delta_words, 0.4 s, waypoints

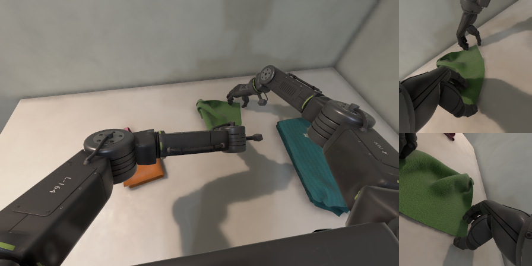R 164 579 566, 5 99 13, -94 0 35, 42, tips 13 12 104, 18 67 105, 3 66 105, -11 67 102, -23 68 91. L 108 578 374, 17 98 4, 23 0 -97, 42, tips 13 -12 104, 17 -67 106, 3 -67 105, -11 -67 102, -23 -69 92. Base. Head -9 54. Camera 1398, 0 81 58, 100 0 0

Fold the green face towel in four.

R down 6 tipaway 0 open 1t500500500i500500500m500500500r500500500l500500500 L right 1 down 6 open 1t500500500i500500500r500500500l500500500 B500500500
